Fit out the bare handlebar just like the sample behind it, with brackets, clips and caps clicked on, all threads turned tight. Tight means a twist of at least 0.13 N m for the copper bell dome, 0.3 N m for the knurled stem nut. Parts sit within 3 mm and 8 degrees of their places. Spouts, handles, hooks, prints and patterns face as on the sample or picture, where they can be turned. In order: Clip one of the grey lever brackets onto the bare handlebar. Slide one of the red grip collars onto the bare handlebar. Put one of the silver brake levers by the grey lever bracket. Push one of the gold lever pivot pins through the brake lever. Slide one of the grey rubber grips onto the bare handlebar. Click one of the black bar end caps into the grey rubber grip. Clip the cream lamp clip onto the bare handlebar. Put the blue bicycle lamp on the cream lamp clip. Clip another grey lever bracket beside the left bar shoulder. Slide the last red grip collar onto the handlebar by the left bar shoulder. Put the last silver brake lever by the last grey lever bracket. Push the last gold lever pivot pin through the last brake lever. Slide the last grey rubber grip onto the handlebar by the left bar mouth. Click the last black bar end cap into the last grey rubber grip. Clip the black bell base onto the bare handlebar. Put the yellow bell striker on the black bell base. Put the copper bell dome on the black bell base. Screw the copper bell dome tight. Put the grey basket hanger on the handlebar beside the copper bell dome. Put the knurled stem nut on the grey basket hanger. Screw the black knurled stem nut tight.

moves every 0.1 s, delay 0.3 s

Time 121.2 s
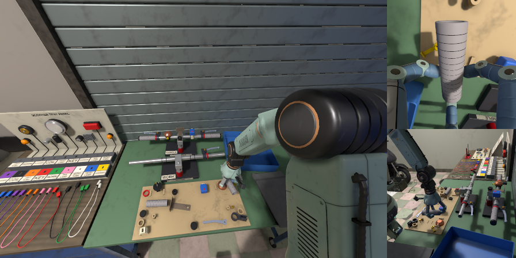C539 R543664345497600503404497527033t500475633i522513633m480512632e547530293

R510498511499534499500
R510498511500534499500
R509498511500534499500
R510498511500534499500
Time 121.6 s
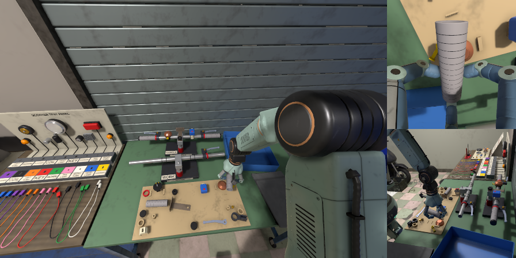C539 R547664349500600502430498571033t500475633i522513633m480512632e549532295

R511498513500534498500
R512498514501534498500
R512498514501534499500
R514498516501534499500
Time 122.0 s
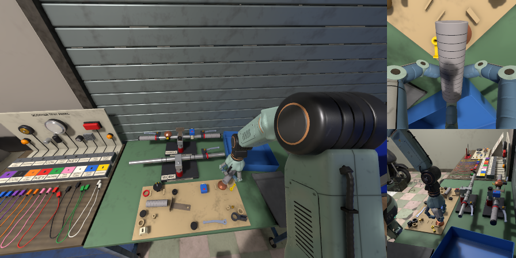C539 R551663354501600501474499597033t500475633i522513633m480512632e550534297

R515498516501531499500
R509499511501518499500
R503499504500506499500
R500499500500501500500
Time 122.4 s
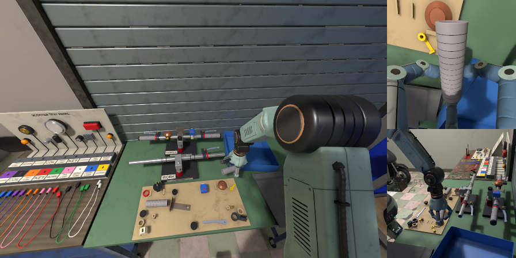C539 R557662360504600501525499597033t500475633i522513633m480512632e552536300

hold
hold
R499500512
R497500523
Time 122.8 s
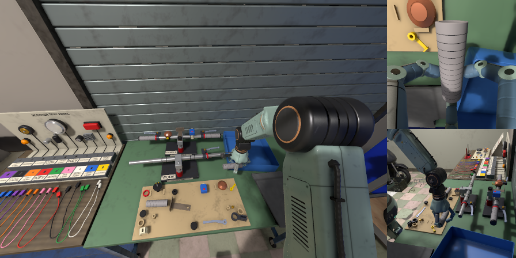C539 R559661363505600500541498591033t500475633i522513633m480512632e553538301

R497501527
R497500523
R498500513
R499500504
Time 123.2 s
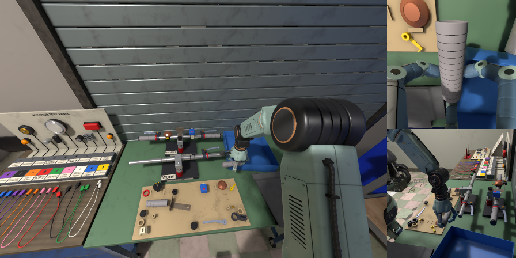C539 R559661368504600500541498591033t500475633i522513633m480512632e553540304

hold
hold
R512500501
R523500503
